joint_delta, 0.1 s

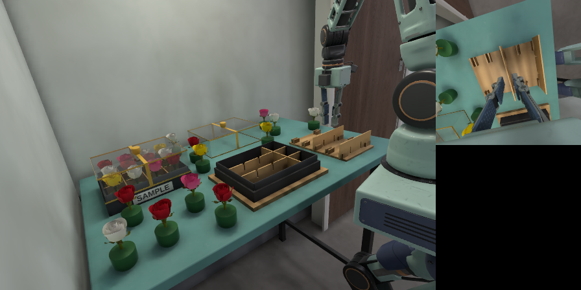R joints 19 13 -21 120 6 47 56, 339 -243 102, 1 0 -100, -99 17 -1, 24. Torso joints 294. Base. Camera -42 590 371, 73 -58 -35, -66 -75 -12

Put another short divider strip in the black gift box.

R503519505515511466491500
